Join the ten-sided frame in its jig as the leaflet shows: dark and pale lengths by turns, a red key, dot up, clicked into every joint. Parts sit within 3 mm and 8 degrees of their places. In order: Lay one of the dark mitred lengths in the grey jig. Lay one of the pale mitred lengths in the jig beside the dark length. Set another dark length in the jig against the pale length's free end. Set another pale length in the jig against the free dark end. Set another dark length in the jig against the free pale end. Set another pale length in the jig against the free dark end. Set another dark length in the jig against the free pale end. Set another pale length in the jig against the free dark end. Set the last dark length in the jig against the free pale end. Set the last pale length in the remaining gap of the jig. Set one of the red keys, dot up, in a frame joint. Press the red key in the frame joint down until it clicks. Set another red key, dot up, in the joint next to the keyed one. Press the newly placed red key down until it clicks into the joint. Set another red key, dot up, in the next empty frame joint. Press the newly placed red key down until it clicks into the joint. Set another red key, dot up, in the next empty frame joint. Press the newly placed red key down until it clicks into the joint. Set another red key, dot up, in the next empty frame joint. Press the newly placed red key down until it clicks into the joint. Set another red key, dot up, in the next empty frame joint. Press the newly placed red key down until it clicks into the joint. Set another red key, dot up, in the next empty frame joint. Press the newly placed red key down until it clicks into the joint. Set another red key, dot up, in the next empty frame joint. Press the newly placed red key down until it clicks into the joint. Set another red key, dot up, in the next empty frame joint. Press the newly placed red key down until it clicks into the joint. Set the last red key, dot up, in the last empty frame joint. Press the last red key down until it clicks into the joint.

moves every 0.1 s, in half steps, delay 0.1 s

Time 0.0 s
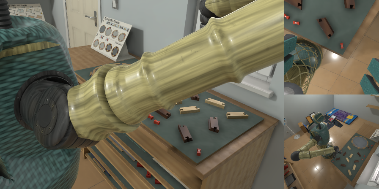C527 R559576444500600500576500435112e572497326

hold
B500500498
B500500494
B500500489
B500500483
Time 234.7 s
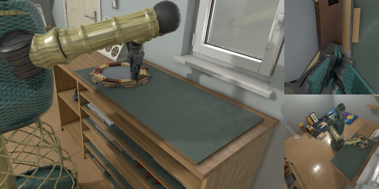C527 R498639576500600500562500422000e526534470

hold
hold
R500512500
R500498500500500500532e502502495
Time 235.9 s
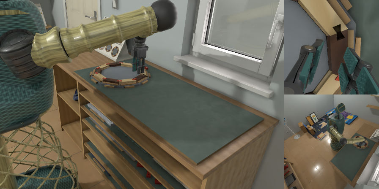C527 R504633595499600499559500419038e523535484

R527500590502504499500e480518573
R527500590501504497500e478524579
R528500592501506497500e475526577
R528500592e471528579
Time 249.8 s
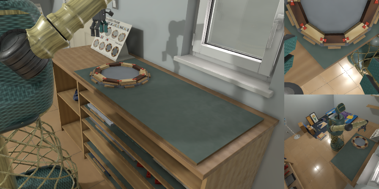C527 R441586607500600500475500403112e493494504

done
